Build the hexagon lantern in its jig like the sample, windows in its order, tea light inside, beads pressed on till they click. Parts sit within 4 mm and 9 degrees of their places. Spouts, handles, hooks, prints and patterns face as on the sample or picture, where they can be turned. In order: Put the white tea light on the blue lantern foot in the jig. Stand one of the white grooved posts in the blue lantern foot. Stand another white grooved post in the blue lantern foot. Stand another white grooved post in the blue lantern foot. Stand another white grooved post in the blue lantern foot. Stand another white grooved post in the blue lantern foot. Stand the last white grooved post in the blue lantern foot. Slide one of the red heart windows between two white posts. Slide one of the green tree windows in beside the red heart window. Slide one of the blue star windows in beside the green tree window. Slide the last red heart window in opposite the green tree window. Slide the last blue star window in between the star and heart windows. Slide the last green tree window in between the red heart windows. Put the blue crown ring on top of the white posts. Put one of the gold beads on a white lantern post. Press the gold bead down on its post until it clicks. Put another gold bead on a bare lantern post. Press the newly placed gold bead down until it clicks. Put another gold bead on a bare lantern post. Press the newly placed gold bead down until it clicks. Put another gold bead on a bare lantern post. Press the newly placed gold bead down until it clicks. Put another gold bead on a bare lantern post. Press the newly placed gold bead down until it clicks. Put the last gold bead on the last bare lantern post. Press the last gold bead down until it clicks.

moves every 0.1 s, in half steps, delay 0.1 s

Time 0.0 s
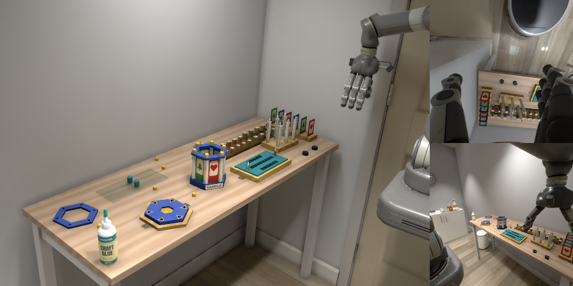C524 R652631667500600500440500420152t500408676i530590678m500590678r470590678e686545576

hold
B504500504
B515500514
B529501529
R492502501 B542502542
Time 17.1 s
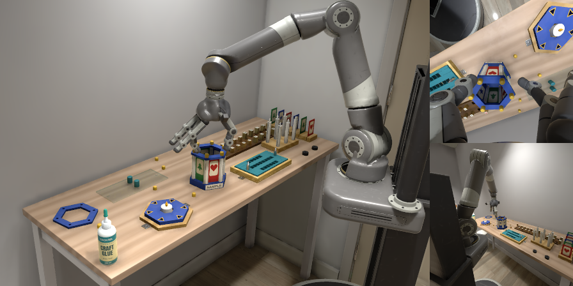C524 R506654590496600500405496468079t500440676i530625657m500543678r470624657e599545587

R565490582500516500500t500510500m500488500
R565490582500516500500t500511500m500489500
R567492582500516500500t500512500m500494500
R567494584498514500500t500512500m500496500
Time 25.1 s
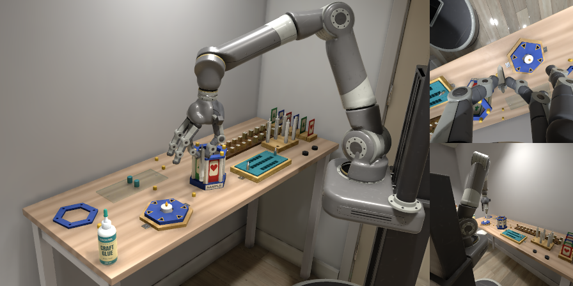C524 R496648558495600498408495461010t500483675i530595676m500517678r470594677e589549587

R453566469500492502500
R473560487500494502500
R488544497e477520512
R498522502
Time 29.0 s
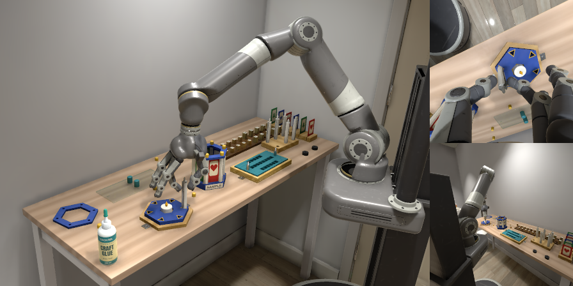C524 R485672550494600497407493463020t500478676i530597675m500522678r470597675e571560589

Ri500515490r500516489
Ri500513490r500513490
Ri500510492r500510492
hold
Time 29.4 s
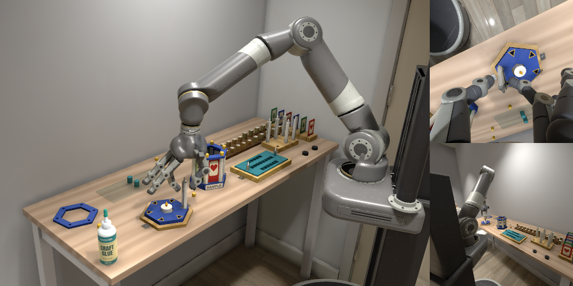C524 R485672550494600497407493463027t500474676i530619662m500524678r470620661e571560589

hold
R500484500
R500466500i500501499r500501499
R500450500
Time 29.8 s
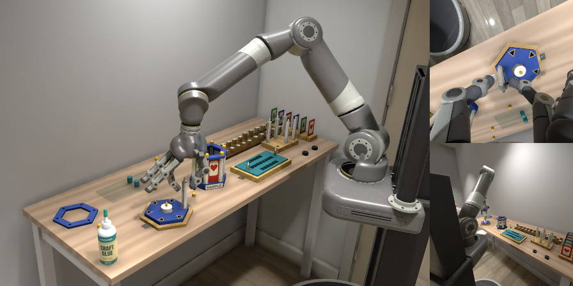C524 R485670550494600497407493463028t500473676i530624658m500524678r470624658e571560589

R502442504
R510444517500504498500
R520452534500510498500
R536464559500514500500e553472509
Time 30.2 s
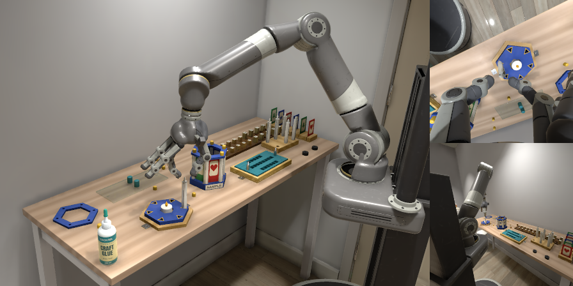C524 R486659552494600498407493464028t500473676i530625657m500524678r470623658e577555588

R548474580500518500500r500502498
R555484591500520498500
R555490591500518498500
R553494591500518498500
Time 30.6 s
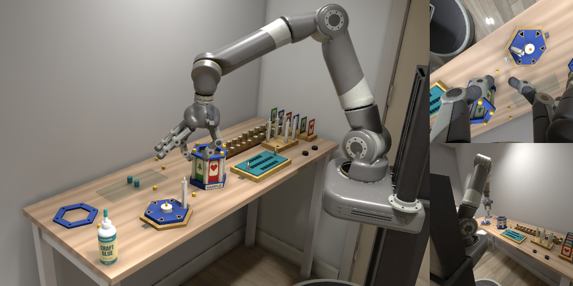C524 R496652568493600498403493476028t500473676i530625657m500524678r470623659e591549589

R555498591500518498500
R556500593502518498500
R556500593502518498500
R554502593500516498500e538490494
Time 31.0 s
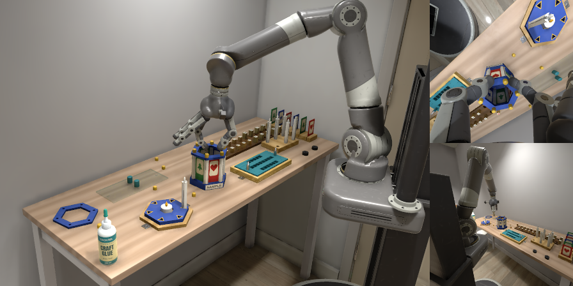C524 R508652588494600499401494490028t500473676i530625657m500524678r470623659e603544586

R554504593500516500500e532494499
R554504593502516498500
R553502591502516498500
R553504591500516500500
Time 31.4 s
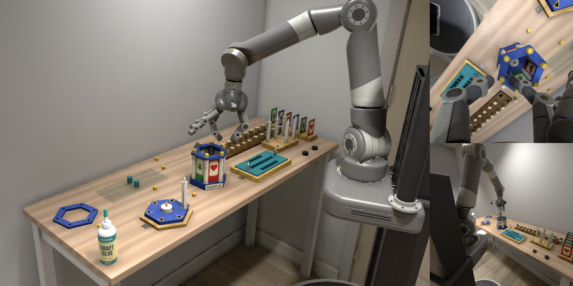C524 R520652609494600500400494502028t500473676i530625657m500524678r470623659e610542585

R556506593500518500500
R556506593502518498500
R553506591502516498500
R553506591502516500500
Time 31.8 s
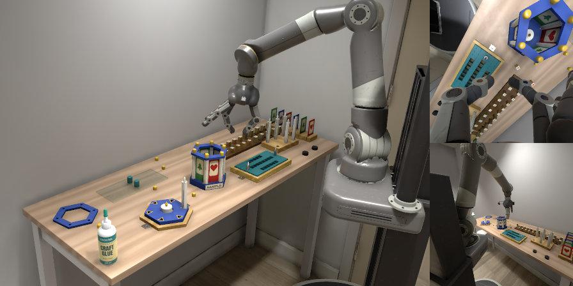C524 R532653629494600500401494516028t500473676i530625657m500524678r470623659e614542586

R554506593500516500500
R554506593500516500500e516510539
R554506593502516500500
R555504591502516500500
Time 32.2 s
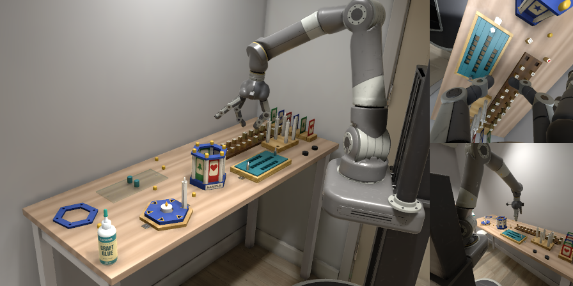C524 R544655650494600501404494527028t500473676i530625657m500524678r470623659e617543592

R553504589502516500500
R554506593502516500500
R554506593500516500500
R553506589500516500500
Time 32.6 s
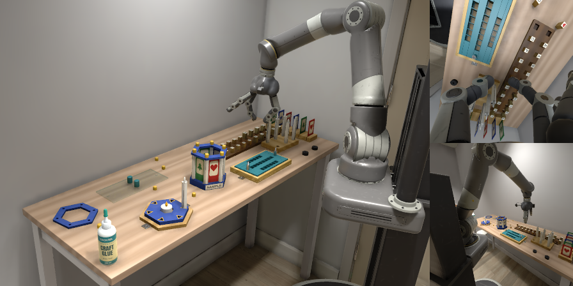C524 R556656670494600502408494539028t500473676i530625657m500524678r470623659e620547601

R550506581502516500500e517522545
R538508562502510500500
R524510542
R510506519
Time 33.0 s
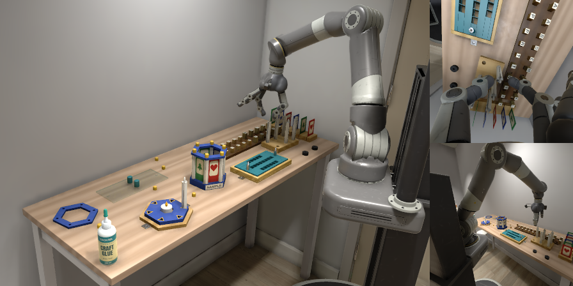C524 R566657688494600502413494549028t500473676i530625657m500524678r470623659e623551611

hold
hold
hold
R498514500502502498500
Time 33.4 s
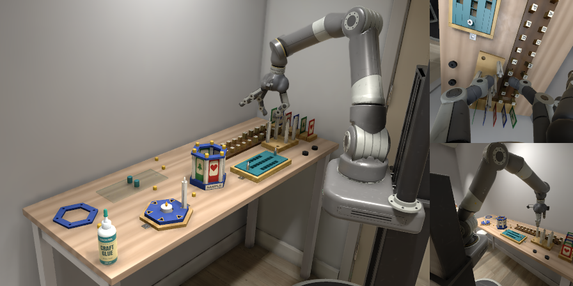C524 R568658690494600503413494549028t500473676i530625657m500524678r470623659e623552612

R500530498
R500536498
R500534500
R500530500
